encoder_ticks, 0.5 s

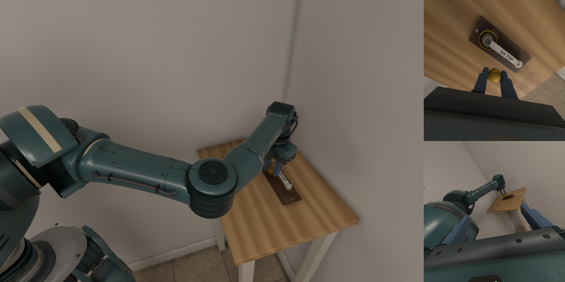R joints 22 28 8 139 -68 81 -1, 288 -95 365, -1 99 -12, 94 -3 -33, 110. L joints 80 20 94 76 98 87 -18, 312 653 93, -1 -1 -100, 98 -21 -1, 26. Torso joints 495. Base. Camera 505 186 631, -53 55 -64, 77 64 -8
2296,2363,2137,3630,1277,2967,2040,110,2960,2279,3121,2907,3160,3043,1839,26,495,0,0,2048

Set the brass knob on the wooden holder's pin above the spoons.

2296,2363,2136,3630,1277,2967,2040,110,2964,2279,3136,2773,3147,3013,2279,16,495,0,0,2048
